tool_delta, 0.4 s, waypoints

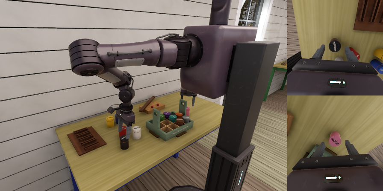R 316 485 1058, 0 100 0, 99 0 -14, 68. L -103 484 699, -11 99 -8, -60 0 80, 68. Base. Camera 575, 0 37 93, 100 0 0

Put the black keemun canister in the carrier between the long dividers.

R500500500 L495499534500500500500
